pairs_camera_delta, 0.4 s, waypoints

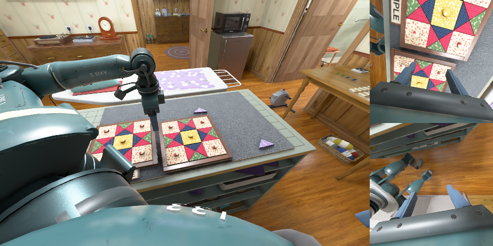R 358 165 253, -22 76 62, 93 -3 37, 75. L -112 -11 512, 0 73 68, -22 -67 71, 75. Base. Head 38 43. Camera 469, 0 -73 -68

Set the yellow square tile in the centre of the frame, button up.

R: position x=+0 y=+0 z=+0 | L: position x=-36 y=-12 z=-13 rotation rx=-0.2 ry=-0.3 rz=+0.3 | base forward=+0 left=+0 turn_left=+0.0
